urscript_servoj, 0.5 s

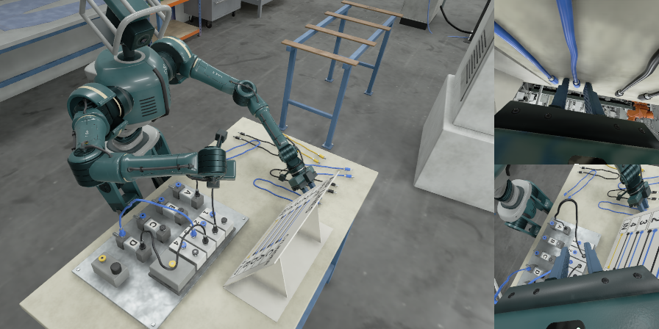R joints 107 51 -94 70 137 -102 -88, 481 -257 336, -27 57 -78, 90 44 1, 29. L joints 74 12 -109 41 65 -17 -141, 736 104 15, 72 -24 -65, 32 95 0, 28. Torso joints 451. Base. Camera 821 -922 1038, -26 70 -66, 92 40 6
servoj([1.8601, 0.8821, -1.6475, 1.2174, 2.3928, -1.7876, -1.5328]) # right
rq_move(189) # right
servoj([1.2860, 0.2014, -1.9071, 0.7072, 1.1260, -0.2929, -2.4654]) # left
rq_move(190) # left
set_torso([0.451])
set_base([0.000, 0.000, 0.0000])

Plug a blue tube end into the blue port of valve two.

servoj([1.8596, 0.8815, -1.6476, 1.2152, 2.3929, -1.7885, -1.5338]) # right
servoj([1.2841, 0.1994, -1.9076, 0.7003, 1.1362, -0.2899, -2.4764]) # left
rq_move(254) # left
